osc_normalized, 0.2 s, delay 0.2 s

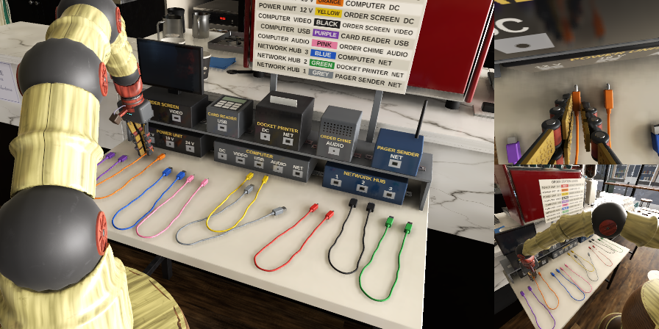R 543 628 29, 18 5 -98, 30 -95 0, 11. Base. Camera -83 -434 682, 62 60 -51, 71 -70 3

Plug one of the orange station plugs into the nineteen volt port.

[0.000, -0.144, 0.045, 0.004, -0.004, 0.067, 1.00, 0.000, 0.000, 0.000]
